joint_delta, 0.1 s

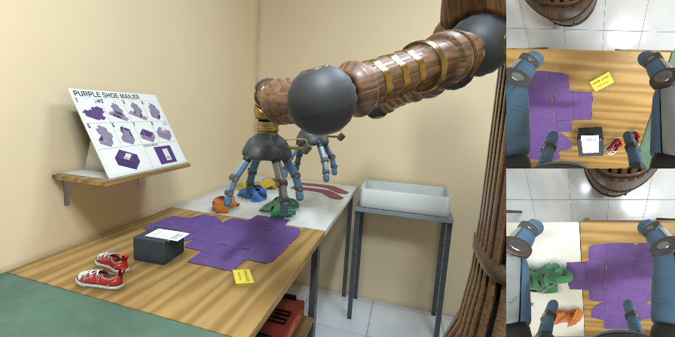R joints 59 75 -95 126 75 -94 22, 540 -225 237, 0 0 -100, 71 71 0, 195, tips 0 -110 179, 109 0 179, 0 109 179, -109 0 179. L joints 60 74 -95 124 74 -95 20, 553 237 231, 0 0 -100, -72 69 0, 195, tips 0 110 179, 109 0 179, 0 -109 179, -109 0 179. Torso joints 402. Base. Camera 206 1184 471, 37 -91 -16, -92 -38 3

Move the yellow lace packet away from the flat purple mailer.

Rm500500500 L510465469470452515551481t500488500i488500500m500512500r512500500 B500500500
